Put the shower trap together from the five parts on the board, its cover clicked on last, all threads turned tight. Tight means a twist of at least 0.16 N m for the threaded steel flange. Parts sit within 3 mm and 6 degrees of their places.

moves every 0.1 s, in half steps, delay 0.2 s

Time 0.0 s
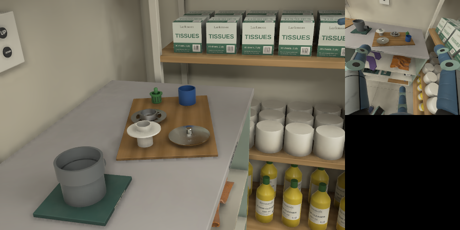C525 R614566496409536522536538586142t500418647i571541647m429541647e645469446

hold
B504500505
B515501518
B529503535
B541505549
B550506559
B554507564
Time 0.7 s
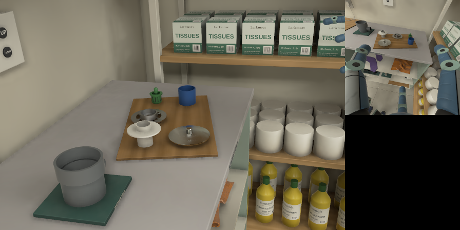C525 R606566497408536517531537587142t500418647i571541647m429541647e638469449

B554507564
B548506559
B540504549
B528503534
B513501517
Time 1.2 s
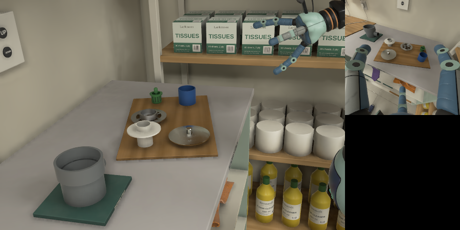C525 R558566501407537493508538592142t500418647i571541647m429541647e606469462

hold
hold
hold
hold
hold
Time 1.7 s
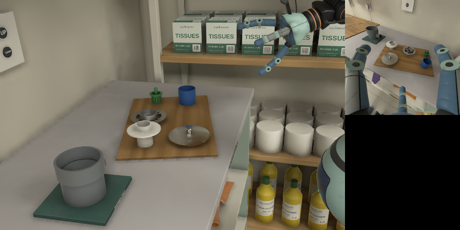C525 R551566500407536489504538593142t500418647i571541647m429541647e596469464

hold
hold
R498508496507492495500t500508500i493496500m507496500
R494518492513484490500t500512500i490494500m510494500
R493530490521474484500t500511500i490495500m510495500
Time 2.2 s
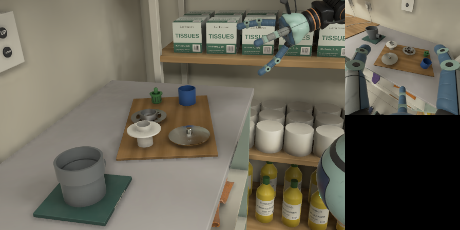C525 R550566500408537489503537593142t500418647i571541647m429541647e597469464

R494538487530466478500t500508499i491495499m509495499
R496540491534460479500t500506500i491495500m509495500
R498542494538456477500t500505500i491494500m509494500
R499542498538456477500t500506500i490494500m510494500
R500536504539454479500t500507500i490494500m510494500
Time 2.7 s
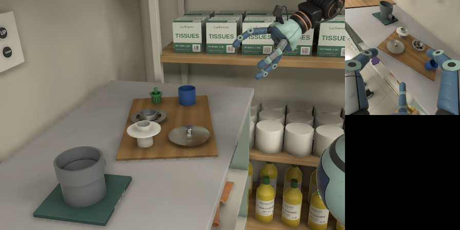C525 R549576497422557475479514597112t500434647i555532647m445532647e593469464

R498532512540454482500t500508500i490494500m510494500
R498530516539454483500t500508500i490494500m510494500
R498526520539454485500t500508500i490494500m510494500
R494520527540452487500t500508500i489494500m511494500
R491516530540454487500t500509500i489494500m511494500
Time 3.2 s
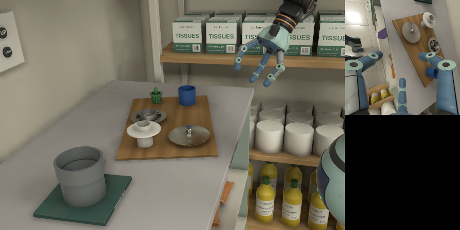C525 R550587500446579471439487578082t500445647i540523647m460523647e589470464

R487514534540452487500t500511500i489494500m511494500
R483508536539452490500t500512500i489494500m511494500
R478504540540452491500t500512500i489494500m511494500
R473498542540452491500t500512500i490494500m510494500
R468494542540452491500t500513500i495497500m505497500
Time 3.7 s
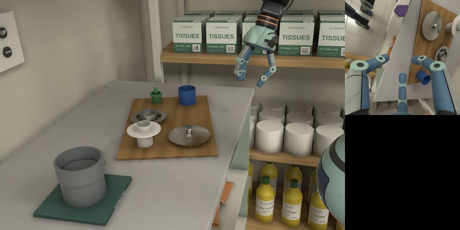C525 R547591510467593484410474534048t500461647i524514647m476514647e584470462

R462490543541452493500t500513500i496497500m504497500
R456486543539452494500i498499499m502499499
R448480542539452494500t500507497i488493494m512493494
R443476540540452496500t500504500i499500500m501500500
R437470536540452496500t500508496i490495495m510494495
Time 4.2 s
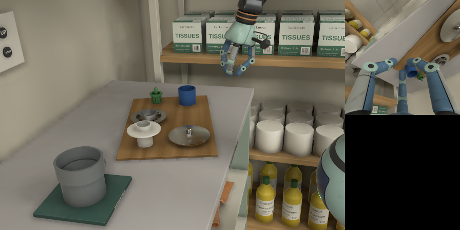C525 R537588523477597507405478480023t500479647i516509647m484509647e580470460

R434468533540452496500t500515493i484491490m516491490
R428464529540452498500t500499501i504502502m496502502
R425464524538452497500
R423468523534450494500
R420480522529450492500
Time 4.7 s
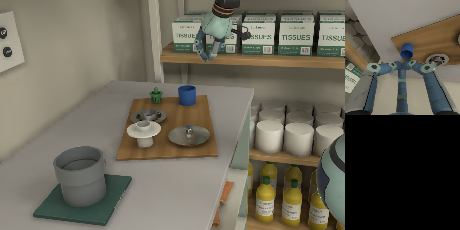C525 R518579533472591530425499434005t500487644i508504643m492504643e577470457

R432514523514450483500
R445548528501450471500
R462572527490454467500
R475576522484458468500
R486566513480466474500
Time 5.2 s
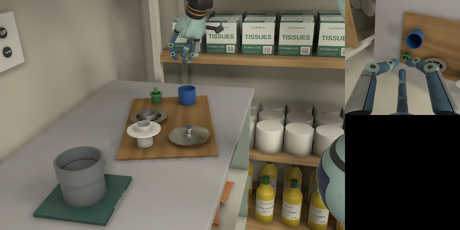C525 R500583540474592529465519408019t500482646i515509647m485508647e566477464

R494552507480476478500
R499534503485488485500
R500520500492496491500
R502510499496498495500
R500506500497498497500
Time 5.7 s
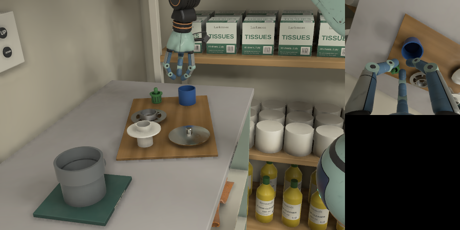C525 R498597542490599508491507401020t500482646i515509647m485508647e554492479

R500504500497500499500
hold
hold
R501512502
R501526506
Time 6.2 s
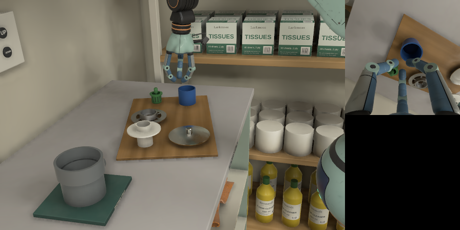C525 R498598542491599506491505400020t500482646i515509647m485508647e553494480

R501532506
R502532504t500501500i499500500m501500500
R501528502t500504499i495497498m505497498
R500524500t500504500i496498500m504498500
R500516500t500504500i496498500m504498500
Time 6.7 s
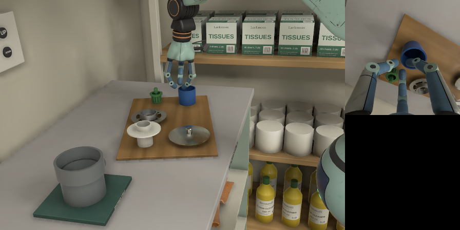C525 R499605543491599506492505400019t500482646i515509647m485508647e551497482

Rt500504501i497498501m503498501
Rt500504500i496498500m504498500
Rt500505500i496497500m504498500
Rt500505500i495497500m505497500
Rt500502499i497498498m503498498
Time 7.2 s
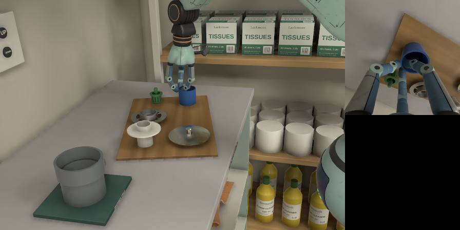C525 R499608543491599506492505400006t500489647i509505647m491505647e551499483

Rt500506496i491495494m509495494
R500500500t500511493i485492489m515492489
R499496498t500512493i484491489m516492489
R498480494
R494462487500498500500m514495491
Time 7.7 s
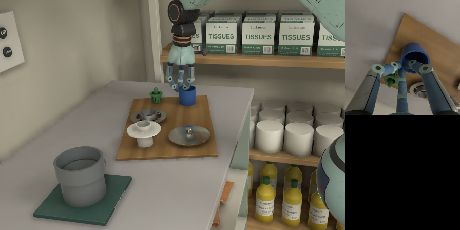C525 R499608543491599506491505400001t500491646i508504646m493503646e551499483

R484450463500492500500t500507496i489493493m509498495
R470448437499486498500m509498496
R459458415499482498500i489492493
R457470405499480498500
R455478402498478496500m510498495
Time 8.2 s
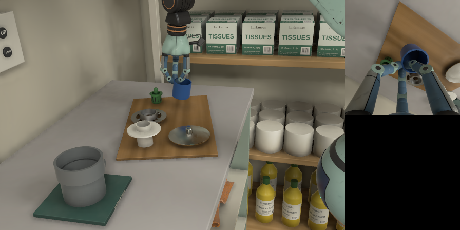C525 R494597533491599505499505400001t500492645i508505646m493503645e552493477

R455484402497476497500i488491492
R453486403497476499500i489492492
R455486402497478499500
R455486402499478498500m510499495
R455486402499476498500i488491492
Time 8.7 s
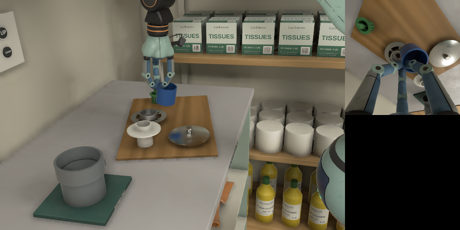C525 R481592506493600503520504402001t500492645i508505646m493503645e549487464

R454486404497476497500i489491493m509499496
R453484403497476497500
R456486404499476498500i488491492m510498495
R454486400499476498500m509499496
R455486402497478499500
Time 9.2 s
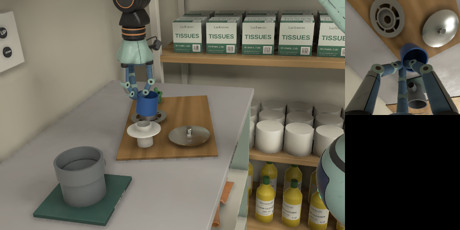C525 R468588480495600501541503409001t500492645i508505646m494503645e545487453

R455486402497478499500
R455486402499478498500
R453486401499478498500
R453486403499478498500
R456486404499480498500t500508496
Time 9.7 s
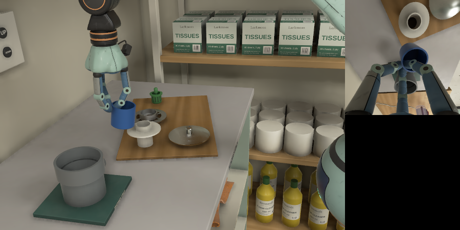C525 R455584453497600500560502420001t500492645i508505646m494504645e538490442

R456486404501480497500t500507496m509500496
R455488402501482497500
R458490409499484498500m508500496
R464492422500486500500
R474500446500490500500t501508496i486489491m510499496
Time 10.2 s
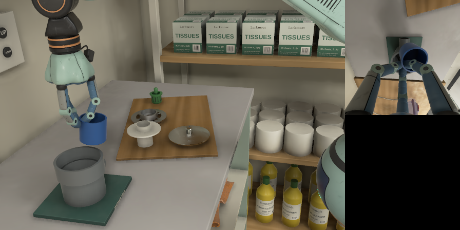C525 R442580426500600500573500432001t500492645i508505646m494504645e529500431

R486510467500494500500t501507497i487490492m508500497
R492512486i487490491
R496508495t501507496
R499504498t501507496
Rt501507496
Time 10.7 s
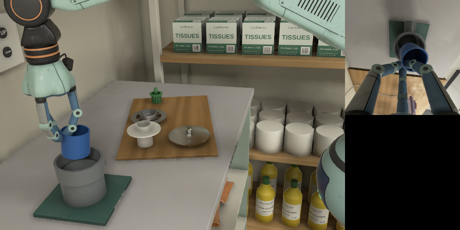C525 R437581416500600501578501437001t500492645i508505647m494504646e523509424

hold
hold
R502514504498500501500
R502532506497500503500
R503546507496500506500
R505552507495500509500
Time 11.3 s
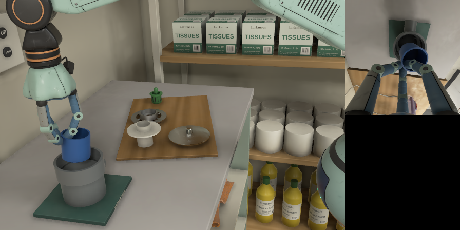C525 R437584416499600500578500437001t500492645i508505647m494504646e523509424

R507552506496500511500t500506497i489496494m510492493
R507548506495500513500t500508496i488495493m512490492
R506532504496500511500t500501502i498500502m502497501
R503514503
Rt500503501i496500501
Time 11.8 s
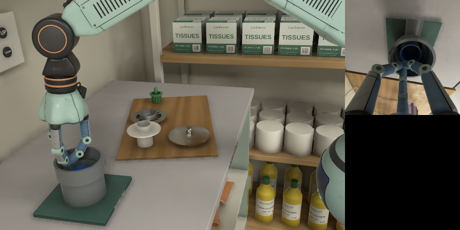C525 R438597417490599495578505437000t500493645i507502645m495504646e525505426

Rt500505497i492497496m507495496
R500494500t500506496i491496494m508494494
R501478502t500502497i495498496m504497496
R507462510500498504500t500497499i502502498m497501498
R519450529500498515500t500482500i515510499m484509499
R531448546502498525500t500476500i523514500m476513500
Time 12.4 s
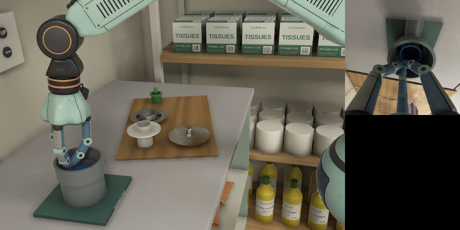C525 R439596418489599495578505437000t500492646i507503647m494504647e526503427

R541460559503500532500t500478501
R544480566504502535500
R550490574506502539500t500495500
R553496577509504535500
R553498582510504522500
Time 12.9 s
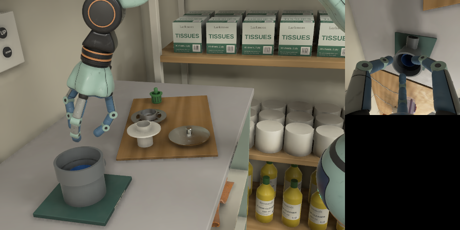C525 R445586428469595496576522438047t500468647i527515647m473516646e544484433

R552500584510504502500
R551502587506504478500
R547504584501504456500
R546512585498504444500
R541522578496502445500
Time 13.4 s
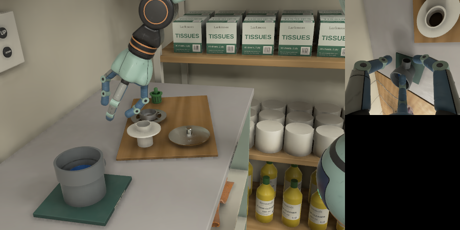C525 R461585452456589504570538439054t500465647i530517647m470517646e557475439

R532534563495500454500
R523542542494500466500
R512536523496500480500
R504526509
R501516502
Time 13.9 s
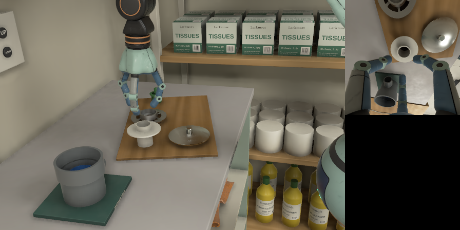C525 R472590470494600501577505437054t500465647i530517647m470517646e546484448

R501508497
R499504498
hold
hold
R499512503502500499500
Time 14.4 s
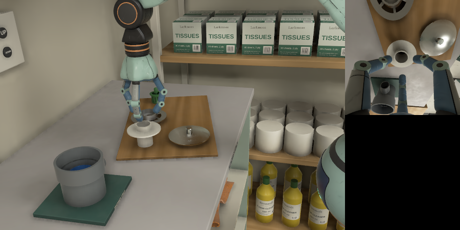C525 R473596472500600500577500437054t500465647i530517647m470517646e543487449

R498524505
R497530503
R499530503i499500500m501500500
R501526502t500505499i493496498m506496498
R500520500t500505500i496498500m504498500
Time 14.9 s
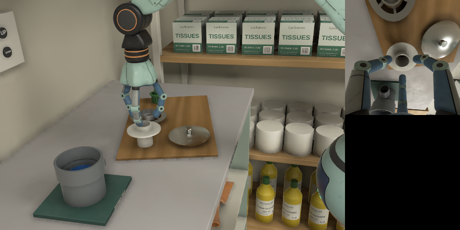C525 R473600473500600500577500437054t500465647i530517647m470517646e541489450

R500514500i496498500m504498500
Rt500504501i497499501m502499501
Rt500504500i496498500m503498500
Rt500505500i496498500m504498500
Rt500503500i496497500m504498500
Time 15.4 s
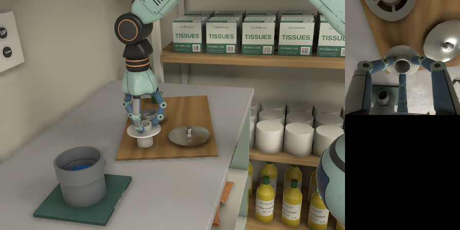C525 R473605473500600500577500437044t500470646i526515646m474515646e539491451

Rt500504498i495497498m505497498
Rt500510496i487492494m512493495
Rt500516493i480489490m519489490
R500496500t500517493i480488489m520489490
R499478498i481489490
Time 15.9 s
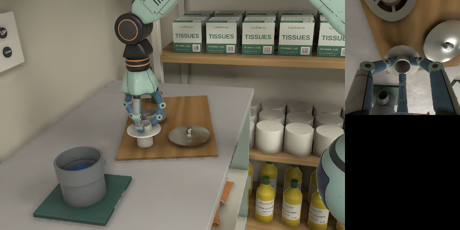C525 R473605473500600500577500437037t500474646i522513646m477513646e539491451

R498458494t500516494m519489491
R492436482500496500500
R483422466500490500500
R472426445499486498500
R460444428499482498500
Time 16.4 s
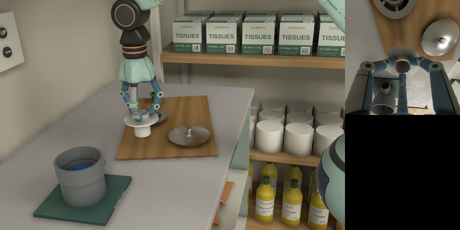C525 R471594470500600501579501438036t500474646i522513646m477513646e542488449

R453460416500480500500
R452472410500480500500
R453480407498480501500
R451482408498480501500
R450482406498480501500
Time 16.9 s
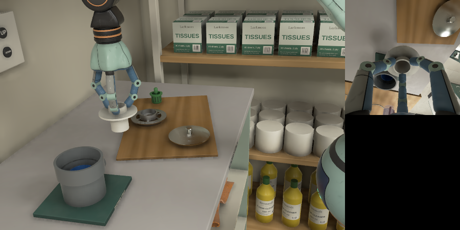C525 R460581449500600501588500453036t500474646i522513646m477513646e541487440

R450484406498480501500
R455486417500484500500
R463490429500488500500
R474500450498492501500
R485508471498494501500
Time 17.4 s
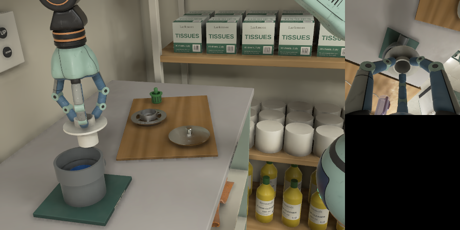C525 R446577425500600501595500469036t500474646i522513646m477513646e532496430

R493510488
R498508496
hold
R500500500
hold
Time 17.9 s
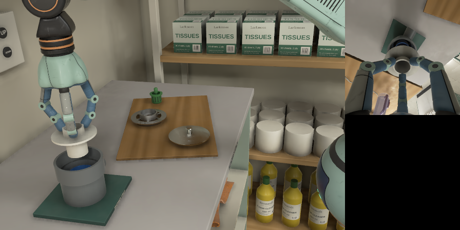C525 R443579419500600500596500472036t500474646i522513646m477513646e528500426

hold
R499516503
R499534503
R498546501
R498546501
R499536503
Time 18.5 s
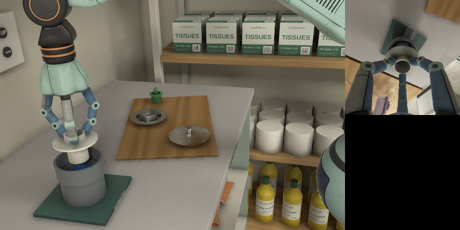C525 R443582419500600500596500472036t500474646i522513646m477513646e528501426

R501524502
R500514500
R500508500
hold
hold
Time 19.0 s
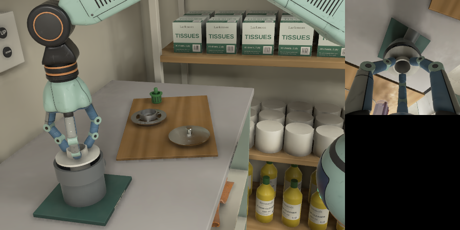C525 R443591419500600500596500472036t500474646i522513646m477513646e526504426

hold
R500502500
R500508500
R500510500501500502500
R500510500
R502510499
R500512500
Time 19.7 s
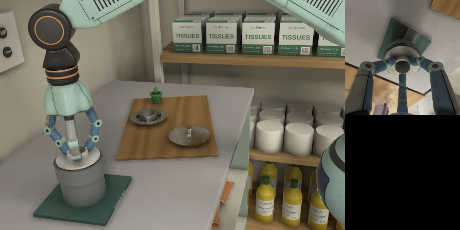C525 R443593420500600500596500472036t500474646i522513646m477513646e526504426

R500512500
R500510500
R500510500
R500510500
R500512500
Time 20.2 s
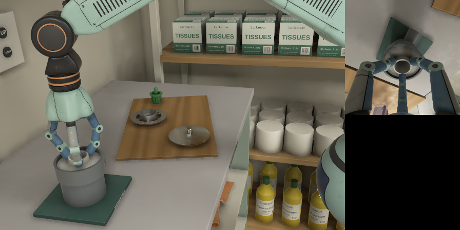C525 R443595419499600500596501472036t500474646i522513646m477513646e525505426

R500510500
hold
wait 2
R500498500t500508497i490494496m510495496
Rt500501500i499500500m501500500
R500496500t500498500i502501500m498501500
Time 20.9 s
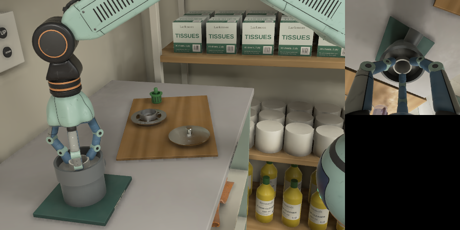C525 R443598419499600501596501472036t500474646i522513646m477513646e525506426

R500494500t500497500i503501500m497501500
R500492500
R500490500
Rt500498500i501501500
Ri501501500
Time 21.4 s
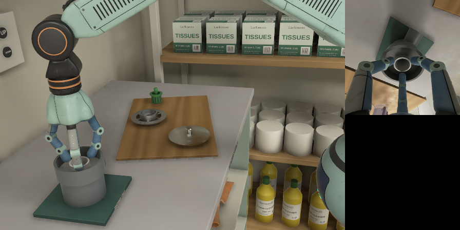C525 R443597419499600500596501472042t500471646i525514646m474515646e525505426

hold
hold
R502482506501502502500m499501500
R505464515502504504500t500506500i495497500m504498500
R514460542509512507500t500512500i490494500m509495500
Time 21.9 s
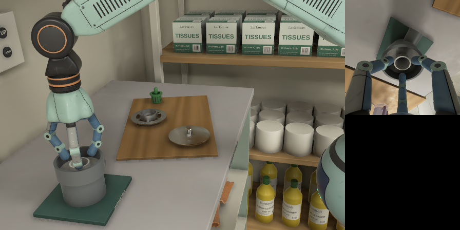C525 R443596419499600501596501472045t500469647i526515646m474515646e525505426

R521468569517522508500m509495500
R529482586522526510500t500503499i496498499m503498499
R530496594524528511500t500508497i490494495m510494496
R531502596525528513500t500502499i497498499m502499499
R531506596528526514500t500508498i491495497m509495497
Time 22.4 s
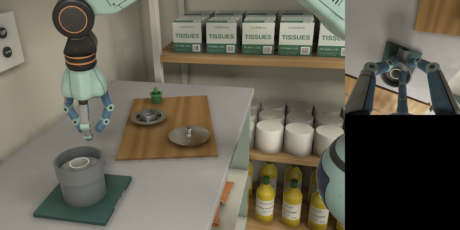C525 R447588433493599512591511459025t500480646i518510646m481511646e533495430

R531510598527524517500t500510496i488493494m512493494
R531510598524524520500t500497502i504502503m498501503
R532510599522524521500i508504504m494504504
R531510596518520521500
R529510597513518520500
